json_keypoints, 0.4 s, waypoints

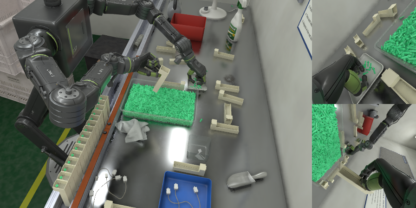R 458 -50 234, 93 0 -36, 0 100 0, 0, tips 15 40 124, 23 53 125, 7 53 125, -10 43 56, -22 42 51. L 612 212 0, 1 0 -100, -96 28 -1, 4, tips 17 -34 106, 18 -60 108, 7 -44 74, -10 -40 66, -21 -39 59. Base. Camera 569 -881 870, -11 71 -69, 98 19 4
{"right": {"points": [346.4, -50.2, 277.8, 458.2, -60.3, 234.2, 458.2, -40.3, 234.1], "thumb": [15.0, 40.5, 123.6], "index": [23.1, 53.5, 125.4], "middle": [6.6, 52.6, 124.9], "ring": [-9.7, 42.8, 56.1], "little": [-22.2, 42.1, 50.6]}, "left": {"points": [611.7, 211.9, 120.3, 601.0, 215.1, 0.3, 623.6, 208.5, 0.4], "thumb": [17.5, -33.6, 106.1], "index": [18.0, -60.4, 107.7], "middle": [6.7, -44.0, 74.0], "ring": [-9.6, -40.0, 65.6], "little": [-21.4, -39.3, 59.2]}, "base": [0.0, 0.0, 0.000]}

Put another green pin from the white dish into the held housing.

{"right": {"points": [346.9, -49.3, 278.5, 458.7, -59.4, 234.9, 458.7, -39.4, 234.8], "thumb": [15.3, 51.6, 119.4], "index": [22.5, 47.9, 123.0], "middle": [6.1, 47.0, 122.2], "ring": [-9.9, 42.1, 55.8], "little": [-21.9, 42.1, 50.5]}, "left": {"points": [610.4, 210.7, 118.3, 599.2, 213.4, -1.8, 622.2, 205.5, -1.6], "thumb": [17.3, -33.1, 106.2], "index": [18.0, -59.9, 107.8], "middle": [6.6, -43.7, 73.2], "little": [-21.0, -38.5, 58.5]}, "base": [0.0, -0.1, 0.000]}
